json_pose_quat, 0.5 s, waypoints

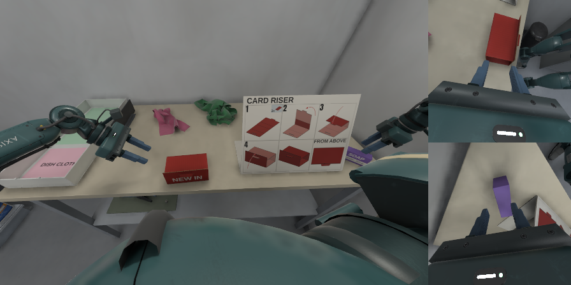R 265 -745 80, 20 14 -97, -56 83 0, 48. L 479 88 131, -15 -65 -74, -97 24 0, 46. Base. Head -20 46. Camera 106 -28 507, 66 -24 -72, -34 -94 0
{"right": {"position": [0.265, -0.745, 0.080], "rotation": [0.119, -0.291, 0.949, 0.037], "gripper": 0.048}, "left": {"position": [0.479, 0.088, 0.131], "rotation": [0.280, 0.577, -0.735, 0.223], "gripper": 0.046}, "base": [0.000, 0.000, 0.000], "head": [-0.348, 0.798]}

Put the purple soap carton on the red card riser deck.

{"right": {"position": [0.263, -0.736, 0.070], "rotation": [0.118, -0.291, 0.949, 0.035]}, "left": {"position": [0.479, 0.087, 0.130], "rotation": [0.281, 0.577, -0.734, 0.222]}, "head": [-0.338, 0.796]}
